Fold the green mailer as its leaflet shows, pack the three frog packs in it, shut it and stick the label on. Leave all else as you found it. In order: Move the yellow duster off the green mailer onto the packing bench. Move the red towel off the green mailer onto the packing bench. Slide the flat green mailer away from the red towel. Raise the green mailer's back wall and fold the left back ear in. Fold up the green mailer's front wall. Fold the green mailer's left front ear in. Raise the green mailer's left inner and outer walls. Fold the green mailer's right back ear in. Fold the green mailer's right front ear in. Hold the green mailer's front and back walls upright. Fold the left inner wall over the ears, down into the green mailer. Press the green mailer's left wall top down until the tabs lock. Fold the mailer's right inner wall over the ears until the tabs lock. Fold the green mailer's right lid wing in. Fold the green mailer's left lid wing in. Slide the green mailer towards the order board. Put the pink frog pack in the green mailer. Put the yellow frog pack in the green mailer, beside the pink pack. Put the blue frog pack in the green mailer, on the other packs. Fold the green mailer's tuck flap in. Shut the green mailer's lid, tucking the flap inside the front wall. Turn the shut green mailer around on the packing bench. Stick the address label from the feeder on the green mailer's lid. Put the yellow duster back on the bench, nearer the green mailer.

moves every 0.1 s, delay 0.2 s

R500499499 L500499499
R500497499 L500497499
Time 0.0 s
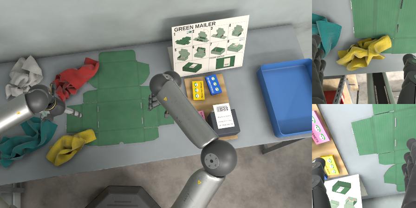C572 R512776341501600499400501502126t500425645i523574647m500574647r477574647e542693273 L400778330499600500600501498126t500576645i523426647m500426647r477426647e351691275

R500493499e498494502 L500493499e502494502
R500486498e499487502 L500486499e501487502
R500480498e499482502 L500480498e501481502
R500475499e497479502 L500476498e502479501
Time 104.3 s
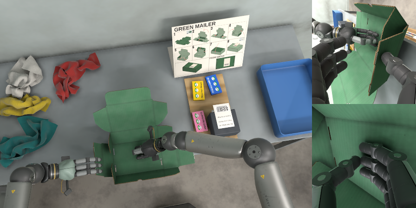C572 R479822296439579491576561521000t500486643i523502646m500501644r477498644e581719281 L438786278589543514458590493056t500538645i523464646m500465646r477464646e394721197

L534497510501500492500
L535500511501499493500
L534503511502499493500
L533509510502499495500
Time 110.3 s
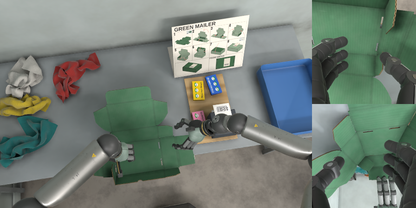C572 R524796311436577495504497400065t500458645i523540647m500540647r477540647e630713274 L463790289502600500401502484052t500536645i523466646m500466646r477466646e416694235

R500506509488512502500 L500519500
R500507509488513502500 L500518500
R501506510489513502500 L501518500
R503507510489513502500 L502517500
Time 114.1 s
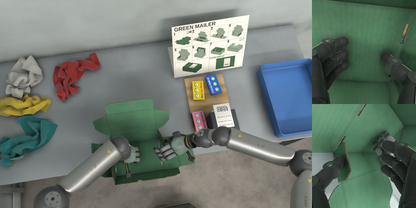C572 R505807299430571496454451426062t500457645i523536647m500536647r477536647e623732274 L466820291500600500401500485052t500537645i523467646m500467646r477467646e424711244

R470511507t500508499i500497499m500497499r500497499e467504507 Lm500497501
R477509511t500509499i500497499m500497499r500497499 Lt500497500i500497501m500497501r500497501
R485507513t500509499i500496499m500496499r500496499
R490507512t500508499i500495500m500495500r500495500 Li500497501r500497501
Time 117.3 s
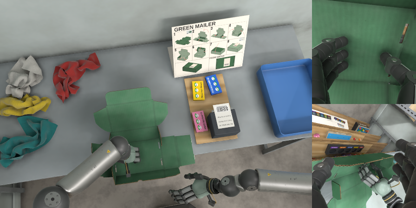C572 R526806258429571502448450431099t500441645i523557647m500557647r477557647e650734256 L466820291500600500401500485052t500536645i523467647m500466647r477466647e424711244

Lt500498499i500496500m500496500
R499501501
R498501501
Li500496501
hold
R500500500
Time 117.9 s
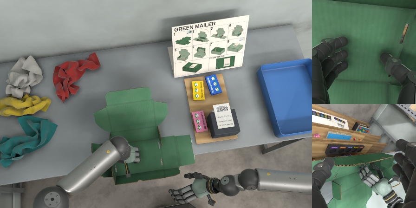C572 R526806259429571502448450431099t500441645i523557647m500557647r477557647e650734256 L466820291500600501401501485052t500536644i523466646m500466646r477466646e423711244

R498501500 Lt500498501i500496501
R484511499
R470520499 Lm500496501
R474511507
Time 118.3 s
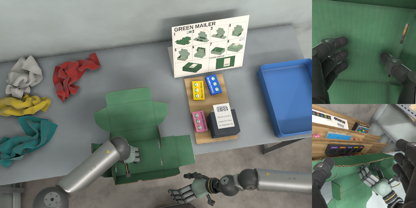C572 R525807259429571502448450431099t500441645i523557647m500557647r477557647e650735257 L466820291500600501401501485052t500536644i523466646m500466646r477466646e423711244

R487495516e487495512 Lr500499501
R495486521
R496485521
R490486525 Li500496502
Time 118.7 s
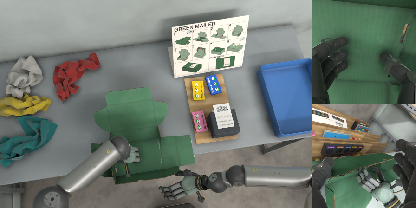C572 R516809263429571502448450430099t500441645i523557647m500557647r477557647e641738262 L466820291500600501401500485052t500536645i523466646m500466646r477465646e424711244

R482489528
R474495526
R470502521
R467507511 Lm500497501
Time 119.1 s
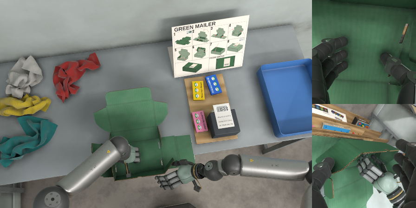C572 R511804274429571502448450431099t500441645i523557647m500557647r477557647e636735267 L466820291500600500401500485052t500536645i523466647m500466646r477466647e424711244

R467510501e467508511
R469511491e471508508 Li500495501
R473511484t500499501
R481509482 Lt500498500
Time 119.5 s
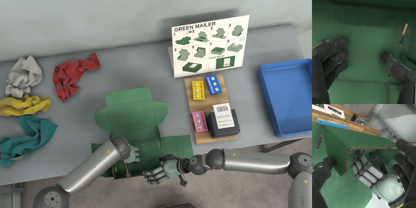C572 R497807277430571501448450430099t500440645i523557647m500557647r477557647e622737272 L466820291500600500401500485053t500536645i523466647m500466647r477466647e424711244

R489507483 Lm500498501
R493506485
R494506486
R496504491
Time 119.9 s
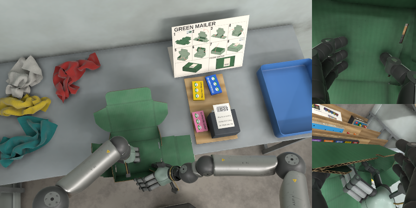C572 R490810271430571502448450430101t500439645i523557647m500557647r477557647e614742273 L466820291500600500401500485052t500536645i523466647m500465647r477466647e424711244

Rt500501500 Lr500500501
R500500499
R501499501
R510493515t500502500
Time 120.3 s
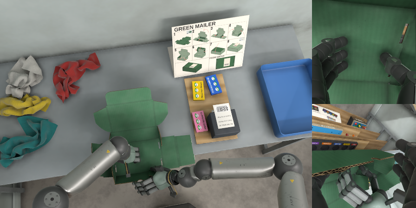C572 R488812267430571502448450430102t500438645i523557647m500557647r477557647e613744273 L466820291500600500401501485052t500536645i523466647m500465647r477466647e424711244

R521486531
R529485530 Lt500498501m500499501
R532488517
R532490502e532488492
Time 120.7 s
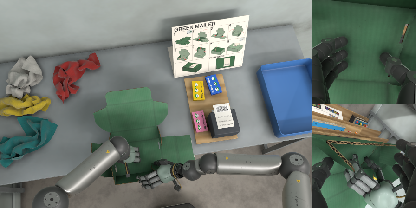C572 R492809273430571502448450430100t500439645i523557647m500557647r477557647e617740273 L466820291501600501401501485052t500536645i523466647m500465647r477466647e423711244

R533490491499500500500t500499500i500503500m500503500r500503500e532488490
R538492489494503498500t500496500i500506500m500506500r500506500e533486488
R540494493488506496500
R527497497490504497500 Lt500498500r500501500
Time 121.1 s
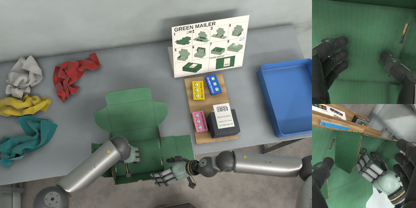C572 R507804275429571501448450431101t500440645i523558647m500558647r477558647e631735269 L466820291500600501401500485052t500536645i523466647m500466647r477466647e424711244

R510499499 Lr500501500
Rt500499500 Lr500500499
L500511498r500499500
R500501501499501500500t500499500i500501500m500501500r500501500 Lr500500501
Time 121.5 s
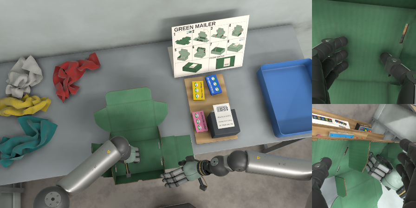C572 R519802273432573497443444440109t500436645i523563647m500563647r477563647e640731266 L466820291500600500401500485052t500536645i523466647m500466647r477466647e424711244

R503500506495505500500t500495500i500505500m500505500r500505500 Lr500500501
R506500513490509501500t500492500i500508500m500508500r500508500
R508500516487511502500t500490500i500509500m500508500r500509500
R508500517486512502500m500506500 Lr500500499
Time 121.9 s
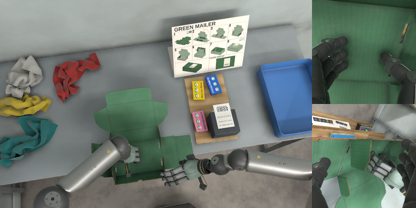C572 R519802275432573496440441446116t500433645i523566647m500566647r477566647e640731265 L466820291500600500401500485052t500536645i523466647m500466647r477466647e424711244

R508500516487512501500 Lt500497500m500499501r500500499
R508500516487512501500m500501500 Lr500500499
R508500516487512501500 Lr500500501
R508500516487512502500 Lr500500501
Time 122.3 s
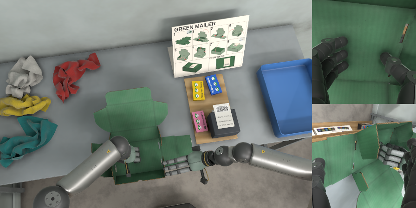C572 R523802282429570495434431470126t500424645i523574647m500574647r477574647e643732263 L466820291500600500401500485052t500536645i523466647m500466647r477466646e424711244

R508500516487512502500 Lt500497499
R508500515486512501500
R504501513486511501500
R500502510485509501500 Lm500499500
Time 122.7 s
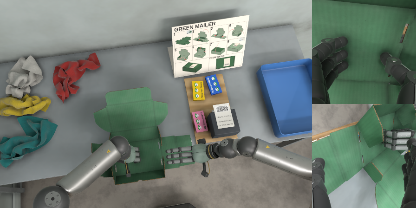C572 R526802289427568494432426497126t500424645i523574647m500574647r477574647e644733262 L466820291500600500401500485052t500536645i523466647m500466647r477466647e424711244

R499502506485508501500
R499502506485508500500
R499503507485509500500e492503505
R498503507485509501500e493502504
